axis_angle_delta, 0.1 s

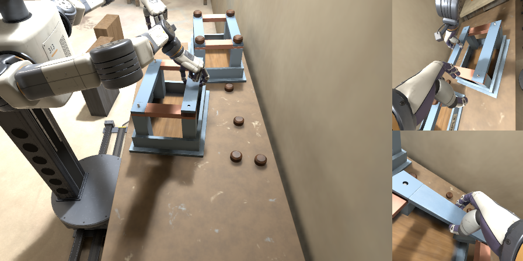R 571 30 213, -1 0 -100, 99 -13 -1, 44, tips 15 17 124, 24 76 125, 6 76 125, -10 43 56, -22 42 51. L 420 260 310, 0 0 -100, -65 76 0, 63, tips 15 -8 124, 24 -86 126, 6 -86 126, -10 -40 66, -21 -39 60. Camera 560 -798 821, 2 68 -73, 100 -3 -1

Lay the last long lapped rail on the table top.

right position: -0.1 0.1 -0.1; gripper: 3.0; thumb: 0.2 2.5 -0.5; index: -0.1 -1.3 -0.2; middle: -0.1 -1.3 -0.4; ring: 0.0 -0.1 0.0; little: 0.0 0.0 0.0
left position: 0.0 0.0 0.0; gripper: 6.3; thumb: 0.0 0.0 0.0; index: 0.0 0.0 0.0; middle: 0.0 0.0 0.0; ring: 0.0 0.0 0.0; little: -0.1 0.0 0.0
